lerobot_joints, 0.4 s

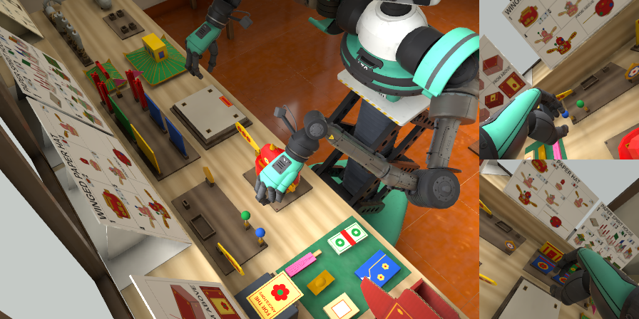R joints 97 76 -70 123 -108 78 -134, 492 -269 264, 6 0 -100, 100 1 6, 22, tips 15 28 125, 24 65 125, 6 65 125, -10 40 66, -21 39 60. L joints 58 34 -42 111 31 -95 45, 556 132 163, 5 2 -100, -100 -1 -5, 22, tips 15 -29 125, 24 -65 125, 6 -65 125, -10 -40 65, -22 -40 58. Torso joints 235. Base. Camera 921 594 1057, -32 -53 -79, -82 57 -5
{"right_j1.pos": 97.2, "right_j2.pos": 76.2, "right_j3.pos": -69.8, "right_j4.pos": 122.7, "right_j5.pos": -108.3, "right_j6.pos": 78.3, "right_j7.pos": -134.0, "right_grip.pos": 23, "right_thumb_x.pos": 14.7, "right_thumb_y.pos": 27.9, "right_thumb_z.pos": 124.6, "right_index_x.pos": 23.9, "right_index_y.pos": 65.4, "right_index_z.pos": 125.4, "right_middle_x.pos": 6.2, "right_middle_y.pos": 65.2, "right_middle_z.pos": 124.9, "right_ring_x.pos": -10.0, "right_ring_y.pos": 40.2, "right_ring_z.pos": 65.7, "right_little_x.pos": -21.5, "right_little_y.pos": 38.8, "right_little_z.pos": 59.6, "left_j1.pos": 57.8, "left_j2.pos": 33.8, "left_j3.pos": -41.6, "left_j4.pos": 111.1, "left_j5.pos": 30.9, "left_j6.pos": -95.4, "left_j7.pos": 45.4, "left_grip.pos": 23, "left_thumb_x.pos": 15.4, "left_thumb_y.pos": -28.7, "left_thumb_z.pos": 124.7, "left_index_x.pos": 24.0, "left_index_y.pos": -65.2, "left_index_z.pos": 125.0, "left_middle_x.pos": 6.3, "left_middle_y.pos": -65.3, "left_middle_z.pos": 125.1, "left_ring_x.pos": -9.9, "left_ring_y.pos": -39.8, "left_ring_z.pos": 65.2, "left_little_x.pos": -21.8, "left_little_y.pos": -40.1, "left_little_z.pos": 58.3, "t1.pos": 235.1, "forward.pos": 0.0, "left.pos": 0.0, "turn_left.pos": 0.0}

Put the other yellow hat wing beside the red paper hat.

{"right_j1.pos": 97.1, "right_j2.pos": 76.2, "right_j3.pos": -69.9, "right_j4.pos": 122.7, "right_j5.pos": -108.4, "right_j6.pos": 78.2, "right_j7.pos": -134.0, "right_grip.pos": 24, "right_thumb_x.pos": 14.7, "right_thumb_y.pos": 28.7, "right_thumb_z.pos": 124.6, "right_index_x.pos": 23.7, "right_index_y.pos": 65.1, "right_index_z.pos": 125.4, "right_middle_x.pos": 6.2, "right_middle_y.pos": 65.3, "right_middle_z.pos": 124.9, "right_ring_x.pos": -10.1, "right_ring_y.pos": 40.1, "right_ring_z.pos": 65.2, "right_little_x.pos": -21.2, "right_little_y.pos": 38.8, "right_little_z.pos": 59.7, "left_j1.pos": 65.4, "left_j2.pos": 25.5, "left_j3.pos": -44.0, "left_j4.pos": 84.8, "left_j5.pos": 30.3, "left_j6.pos": -82.0, "left_j7.pos": 36.6, "left_grip.pos": 22, "left_thumb_x.pos": 15.3, "left_thumb_y.pos": -28.5, "left_thumb_z.pos": 124.8, "left_index_x.pos": 24.0, "left_index_y.pos": -65.3, "left_index_z.pos": 124.9, "left_middle_x.pos": 6.3, "left_middle_y.pos": -64.9, "left_middle_z.pos": 125.3, "left_ring_x.pos": -9.9, "left_ring_y.pos": -40.4, "left_ring_z.pos": 65.6, "left_little_x.pos": -20.8, "left_little_y.pos": -38.8, "left_little_z.pos": 59.6, "t1.pos": 235.9, "forward.pos": 0.1, "left.pos": 0.1, "turn_left.pos": 0.0}
